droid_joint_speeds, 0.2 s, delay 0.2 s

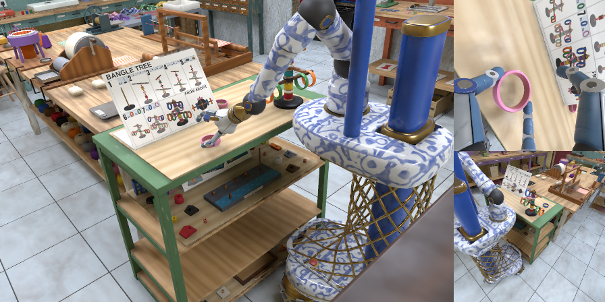R joints -105 46 -37 124 73 -23 53, 359 402 923, 77 20 -61, 51 -77 38, 88, tips 0 -55 146, 50 29 147, -39 19 147. Torso joints 577. Base. Camera -625 1105 1560, 67 -53 -51, -65 -75 -7

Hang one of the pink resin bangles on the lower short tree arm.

[0.48, -0.60, -0.30, 0.19, -0.41, 0.72, -0.32, 0.49, 0.000, 0.000, 0.000, 0.000, 0.000, 0.000, 0.000, 0.000, 0.000, 0.000, 0.000, 0.000, 0.00]
